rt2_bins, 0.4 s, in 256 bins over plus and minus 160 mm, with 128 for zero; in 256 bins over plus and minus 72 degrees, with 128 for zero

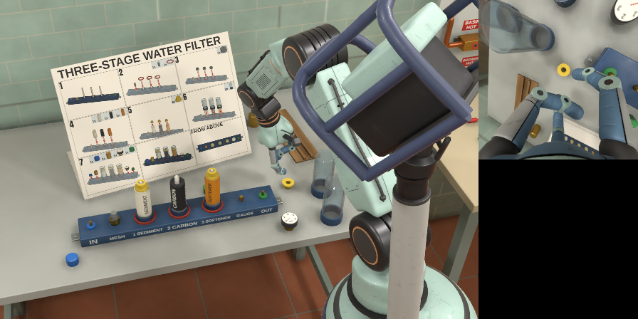R 276 -392 103, -31 -14 -94, 84 42 -34, 48, tips 0 28 101, 29 17 147, -30 17 146. Base. Camera -3 930 1266, 23 -72 -65, -95 -30 1

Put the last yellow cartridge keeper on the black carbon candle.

0 119 120 95 125 134 146 168 128 128 129 128 128 128 128 128 128 128 128 128
